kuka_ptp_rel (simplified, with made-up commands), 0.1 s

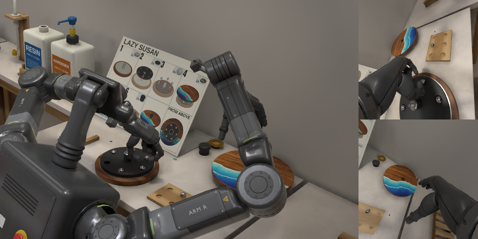R joints 146 39 -74 95 -93 104 -125, 560 -170 245, 0 0 -100, 100 0 0, 96, tips 15 -12 123, 21 106 124, 4 106 125, -13 107 122, -28 104 102. L joints 130 50 -81 129 89 -69 38, 471 85 55, 1 0 -100, -70 72 0, 12, tips 18 -28 107, 18 -64 108, 7 -45 64, -10 -42 57, -22 -41 51. Torso joints 49. Camera -443 -940 890, 64 63 -45, 72 -69 7

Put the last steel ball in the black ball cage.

L: PTP_REL {A1 -0.41, A2 -2.06, A3 0.17, A4 -1.90, A5 1.38, A6 0.94, A7 -3.41}
L: GRIP(16.7)
L: SET_thumb({thumb_x -0.1, thumb_y -1.3, thumb_z -0.8})
L: SET_middle({middle_x 0.0, middle_y 0.3, middle_z 1.8})
L: SET_ring({ring_x 0.0, ring_y 1.0, ring_z 3.5})
L: SET_little({little_x 1.0, little_y 1.2, little_z 3.6})
